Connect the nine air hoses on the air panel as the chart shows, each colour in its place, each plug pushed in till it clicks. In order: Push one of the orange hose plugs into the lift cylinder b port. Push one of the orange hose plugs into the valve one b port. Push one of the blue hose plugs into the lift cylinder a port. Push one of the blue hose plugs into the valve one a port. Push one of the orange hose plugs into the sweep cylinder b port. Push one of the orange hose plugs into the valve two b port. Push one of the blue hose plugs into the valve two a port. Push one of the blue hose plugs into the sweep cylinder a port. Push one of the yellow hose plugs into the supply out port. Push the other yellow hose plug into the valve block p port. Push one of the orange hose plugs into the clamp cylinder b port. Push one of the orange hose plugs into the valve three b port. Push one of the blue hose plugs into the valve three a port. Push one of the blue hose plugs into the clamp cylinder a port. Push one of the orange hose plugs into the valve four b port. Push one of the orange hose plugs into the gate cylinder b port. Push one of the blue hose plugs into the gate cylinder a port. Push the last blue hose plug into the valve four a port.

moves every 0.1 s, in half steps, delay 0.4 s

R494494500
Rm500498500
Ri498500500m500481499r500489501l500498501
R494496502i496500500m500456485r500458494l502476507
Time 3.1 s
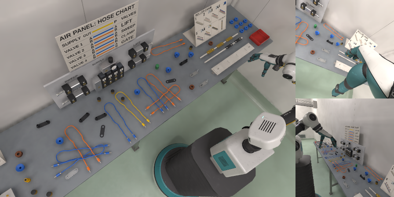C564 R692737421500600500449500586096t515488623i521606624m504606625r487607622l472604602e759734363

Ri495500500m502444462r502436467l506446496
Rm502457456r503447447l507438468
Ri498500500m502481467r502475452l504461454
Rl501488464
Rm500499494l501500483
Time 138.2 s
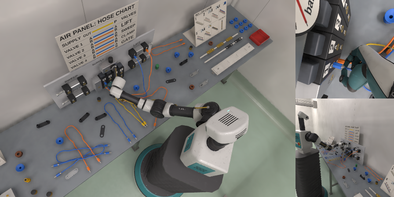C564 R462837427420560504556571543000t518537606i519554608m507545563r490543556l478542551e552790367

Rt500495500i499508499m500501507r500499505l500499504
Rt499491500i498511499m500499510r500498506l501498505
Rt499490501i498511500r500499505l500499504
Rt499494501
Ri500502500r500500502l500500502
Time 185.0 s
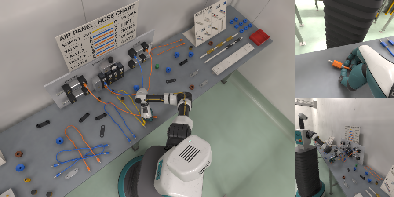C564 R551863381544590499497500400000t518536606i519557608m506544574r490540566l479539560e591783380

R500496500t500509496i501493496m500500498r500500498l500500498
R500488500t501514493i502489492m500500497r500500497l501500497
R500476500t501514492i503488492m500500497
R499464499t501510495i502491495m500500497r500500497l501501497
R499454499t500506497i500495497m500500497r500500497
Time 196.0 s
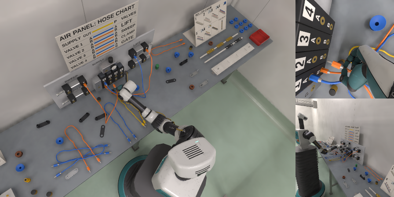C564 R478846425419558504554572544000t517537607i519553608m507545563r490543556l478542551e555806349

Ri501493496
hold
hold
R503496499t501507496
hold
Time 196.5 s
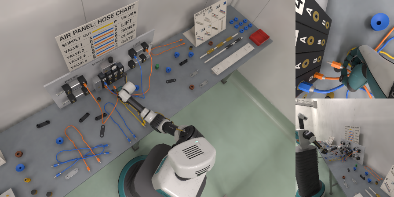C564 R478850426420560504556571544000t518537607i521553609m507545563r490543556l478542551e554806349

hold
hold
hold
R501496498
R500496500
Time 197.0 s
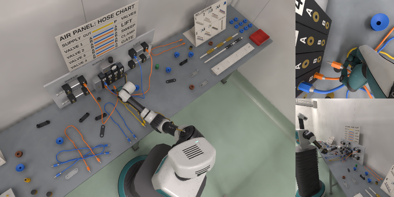C564 R479850426420560504556571544000t517537607i519553608m507545563r490543556l478542551e554806349

R494498504
R488502508
R485506511
R485506511
R486502512
R487500510
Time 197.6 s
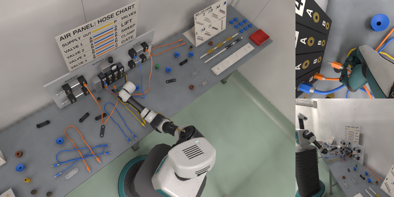C564 R478850427420560504556571544000t517537607i519553608m507545563r490543556l478542551e553805350

R489496511
R492496509
R495496507
R496498505
hold
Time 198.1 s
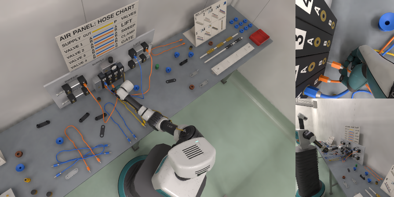C564 R474852430420560504556571544000t517537607i519553608m507545563r490543556l478542551e548801352

R498494499
Rt501509496i502492495
Rt501510495i502491494
Rt501511494i502489493
R500492500t501513493i501487492
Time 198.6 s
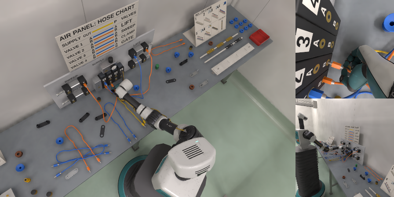C564 R473852432420560504556571544000t517537607i519553608m507545563r490543556l478542551e547800353

R503488503t502514492i502486491
R504486506
R501488507
R497492507
R493494510
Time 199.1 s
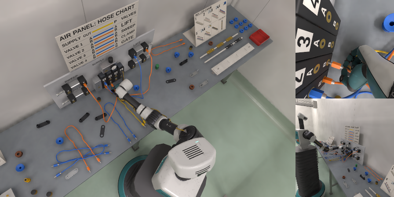C564 R473851432420560504556571544000t517537606i519553608m507545563r490543556l478542551e547799353

R491494511
R491494511
R491492511
R491492511
R490492513
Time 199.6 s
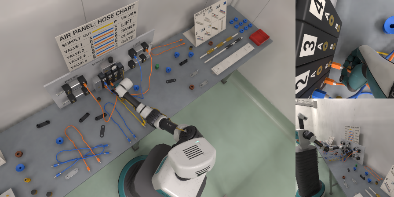C564 R473851434420560504556571544000t517537606i519553608m507545563r490543556l478542551e545797355

hold
R496494505
R500494500
R502494496
R504496495
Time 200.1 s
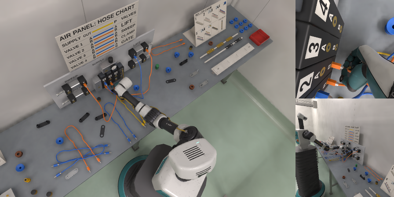C564 R472850435420560504556571544000t517537606i519553608m507545563r490543556l478542551e543795356

R504496495
hold
R502494494t502513493i503488492
Rt501509496i502492495
Rt501507496i502493496
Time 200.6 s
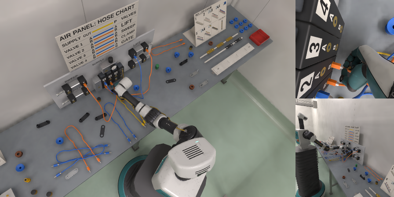C564 R472850435420560504556571544000t517537607i519553608m507545563r490543556l478542551e545797355

Ri501493496
Rt500503498i499497497m500500502r500499502l500499501
Rt499497500i498505498m500499507r500499504l501499502
Rt500492501i499511499m500499507r500498508l501498507
Rt500491501i499512499m500500506r500499505l501498505
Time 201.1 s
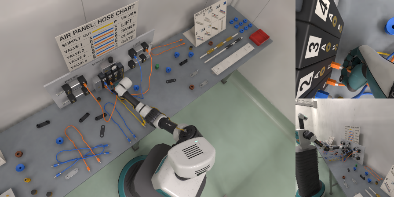C564 R473850434420560504556571544000t518537607i521553609m507545563r490543556l478542551e545797355

Rt500493501i498508500m500500506l500499503
Rt500498499i499503500r500500502l500500502
Rl500500502
R503494497r500500502
R516486498r500500502
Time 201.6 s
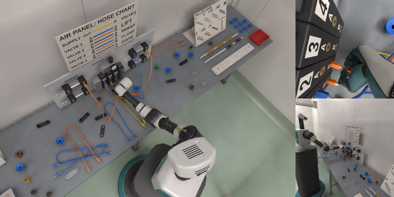C564 R473850434420560504556571544011t518529607i518565607m507544571r490541563l479539557e545797355

R533474494l501500501
R551466478r500499501
R564466456
R573470431
R574474412
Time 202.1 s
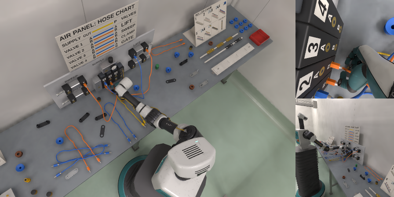C564 R475848434420560504556571544011t518529606i518565607m507544574r490541565l478539559e548799355

R579474397
R582474389
R575476395501492498500
R565480408502482496500
R540484432505466493500
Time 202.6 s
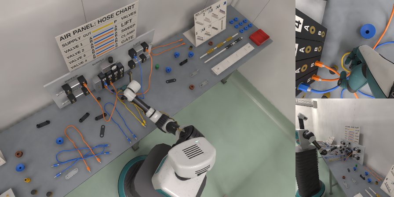C564 R492842419420560505556570544010t518529606i518565607m507544574r490540566l479539559e571812347

R515488450506450492500
R495490461508440492500
R485492463508438492500
R482492462509438495500
R480490461508438497500
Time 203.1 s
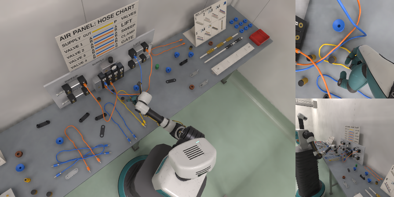C564 R505838400422563495551567553010t518529606i518565607m507544574r490540566l479539559e590816340

R482490460508438497500
R482492460507438499500
R482494460508438501500
R484494461508438501500
R486492461507438503500
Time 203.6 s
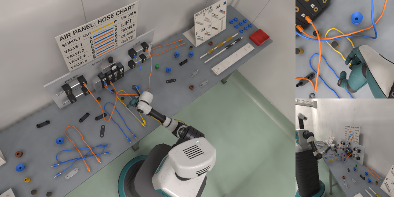C564 R503837390436568463521561576010t518529606i518565607m507544574r490540566l479539559e590815342

R489494460507438503500
R490494461507438505500
R492494462508438508500
R494494463508438508500
R497494462507438509500
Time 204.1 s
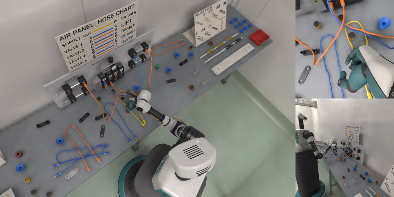C564 R500836379464571439475555579010t518529606i518565607m507544574r490540566l479539559e587814344

R499494461506440511500
R501496461507440514500
R506498461507440514500
R508498462507440514500
R509500463506440516500
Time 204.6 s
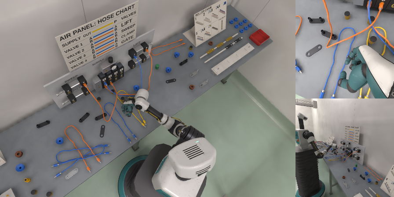C564 R500835370493573432435548559010t518529606i518565607m507544574r490540566l479539559e584814345

R511502463506440518500
R513506464505442519500
R515510465505442519500
R519518465506442522500
R521524466505442524500
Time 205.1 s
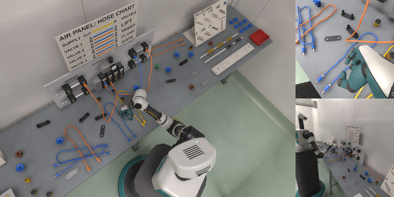C564 R503836362514577437411537526010t518529606i518565607m507544574r490540566l479539559e582814344

R523532466502444525500
R522538468502444525500
R520538474502448525500
R515534480502454525500
R510528487502464520500
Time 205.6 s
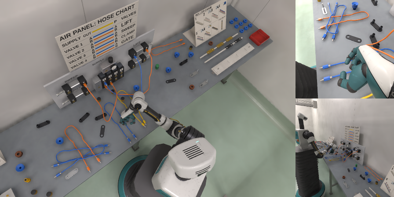C564 R508840355527583451404520481010t518529606i518565607m507544574r490540566l479539559e582815341

R508524492501470518500
R504514495502480512500
hold
hold
hold
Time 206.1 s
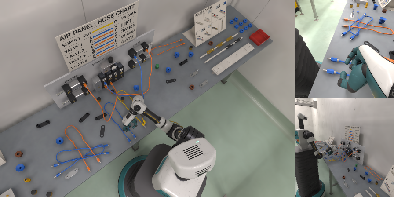C564 R512849351526589463415503447010t518529606i518565607m507544574r490540566l479539559e582817338

hold
hold
R498498499
hold
hold
R499498497
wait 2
R504512491500498500500t500501500i500499500
R507526483500496500500t500504499i500497499m500500498r500500499l500500499
R510538476500494500500t500502500i500499500m499500500r500501500l500499500
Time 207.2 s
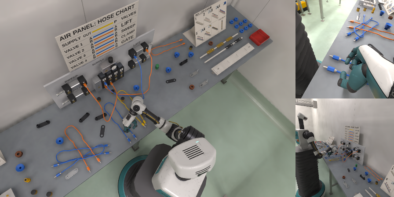C564 R512851351525590465419500442010t518529606i518565607m507544574r490540566l479539559e581817338

R510538476500494500500t500505498i501496498m500500498r500500498l500500499
R509536484t499500500i500499500m500500501r500500501l500500501
R504532491t500503499i500495499m500500498r500500498l500501498
R502526494t500497501i500501501m500500501r500500501l500500501
R502520496i500502501
Rm500500502
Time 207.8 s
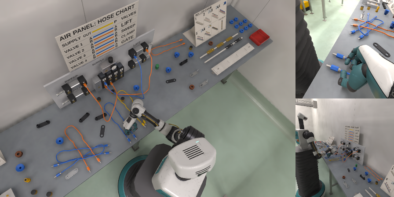C564 R514859347527590465421500439005t518533605i518562606m506544573r490540565l479539559e581818333

R499502497
hold
hold
Rt499499501i499501501
Rt500504501i500496501
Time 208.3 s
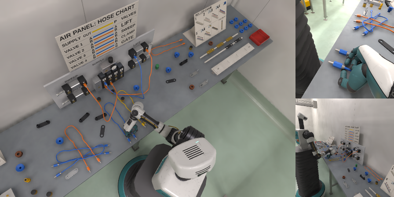C564 R515863346527590466421500439007t518531606i518563607m506543574r490540566l478539560e581819331

hold
Ri501495500
Rt500503500i501495500
Rt499502500i500495500
Rt499497500i500495500
Ri500495500
Rt500503498i501496498m500500499r500500499l501500499
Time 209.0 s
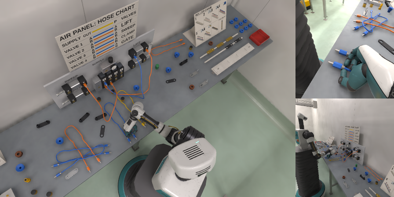C564 R514863346527590466421500439001t518534606i519558608m506543574r490540566l478539560e581819331

Rt501510496i502492495m500500497r500500497l501500497
Rt501515493i502489492
R501492498t501510496i501492495m500500497r500500497
R499482497t500506498i500495497m500500497r500500497l501500497
R498468499m500500497
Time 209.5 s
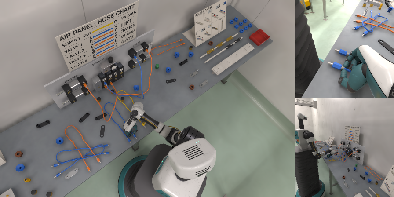C564 R514863346527590466421500439000t518535605i520553607m506543572r490540564l479539558e581819331

R498460499m500500497r500500497
R500452500i501494497m500500497r500501497l500500498
R501450498
R499464497m500500497r500501497l500501498
hold
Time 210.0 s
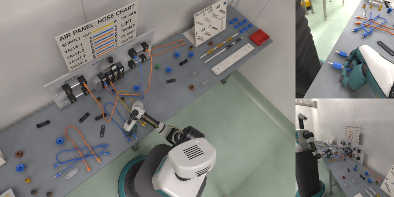C564 R514859346527590466421500439000t517536606i519554608m506543568r490540561l479539555e582818332

hold
Rm500501498r499501499l500501499
hold
R491486505499504497500
R475468518496514494500m500501499r500501499l500501499
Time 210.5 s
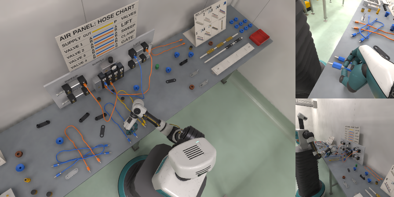C564 R514852346527590466421500439000t517536606i519554608m507544564r490541557l479540552e583818334

R459444530493524491500
R446424540492532488500
R437408545488538486500
R434394548485542485500
R437386547483544484500
R442380545483542484500
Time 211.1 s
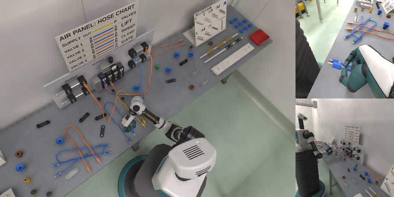C564 R508844351526587459414502449000t517536606i519554608m507545563r490542556l478542551e579816340

R445376542480542485500
R450374540478542484500
R458374538477542484500
R463370536477540484500
R468368534474540485500
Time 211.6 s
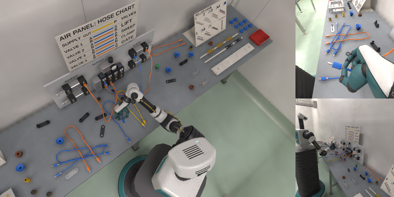C564 R493817362520577439402510481000t517536606i519554608m507545563r490542556l478542551e569807355

R472366529472540484500
R479366528470542483500
R486364529469542480500
R490370528468544478500
R496380529469544476500
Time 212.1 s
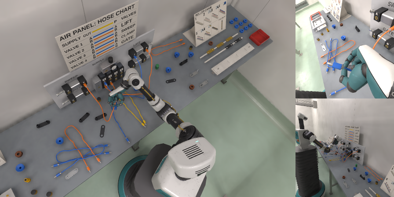C564 R484786370506561421403522510000t517536606i519554608m507545563r490542556l478542551e562794368

R502400527470546474500
R508420527472548473500
R516452529476548470500
R525482534483548469500
R542514540491546466500
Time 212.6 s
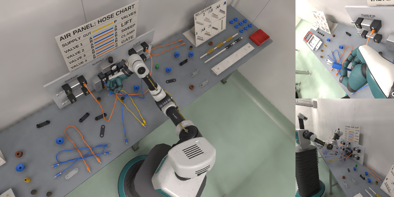C564 R481757377484540410418545535000t517536606i519554608m507545563r490542556l478542551e559781377

R561542546501544461500
R578560551508540460500
R588570553515536461500
R581578560515538465500r500501500
R555586569508544471500t501508497i502492496
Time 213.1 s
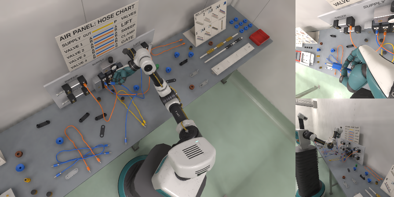C564 R487755387459538417451568555000t517536606i519554608m507545563r490542556l478542551e569777382

R522594577499550482500t501506497i501493496
R490600579490556493500t501508497i501492496
R469606574485556500500t501509495i501491494
R458612567481558503500t501511495i502490494
R455618555481556503500t502512494i503488493
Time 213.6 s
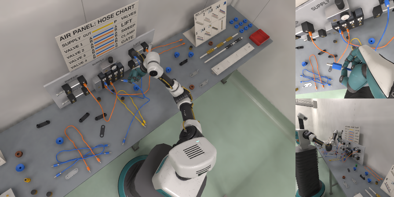C564 R502775404445555437492572569000t518536606i520554608m507545563r490543556l478542551e588778382

R455620544481552503500t502513493i502487492
R456626531480550500500t502514492i502486491
R456626521481546498500
R455622509484542497500
R456610501486534496500
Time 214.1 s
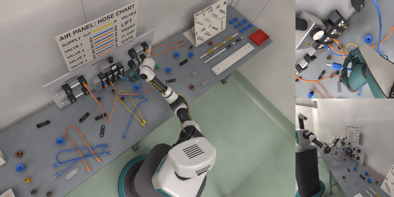C564 R493802421421547460520581555000t517537606i519553608m507545563r490543556l478542551e581791373

R458592497489526495500
R459570500492518494500
R465544500495512496500
hold
hold
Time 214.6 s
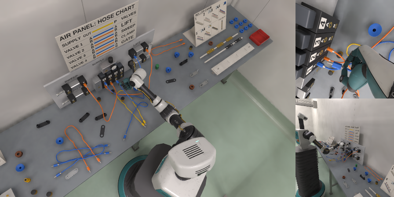C564 R483830425413545479536587535000t517537606i519553608m507545562r490543556l478542551e567801363

Rt501510495i502490494
Rt501506497i501493496
hold
hold
hold
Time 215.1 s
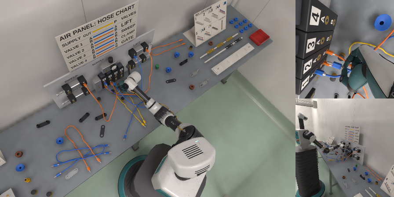C564 R478836425413546483539587531000t517537606i519553608m507545562r490543556l478542551e560800360

R500496496
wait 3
R496500505
R490502513
R488504517
R489502515
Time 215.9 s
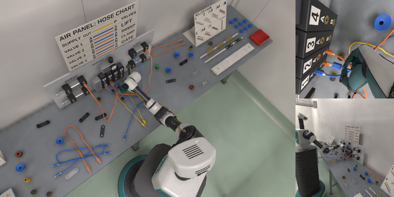C564 R478836425413546483539587531000t517536606i519553608m507545562r490543556l478542551e560800360

R490502513
R488498512
R492498509
R492496508
R493496506
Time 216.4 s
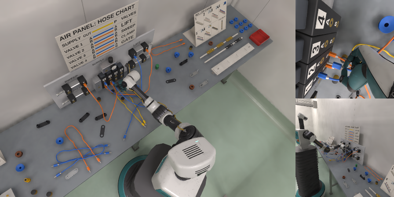C564 R476838429413546482539587531000t517536606i519553608m507545562r490543556l478542551e555797362

R493494506
hold
hold
Rt501508497
Rt501509496i502491495
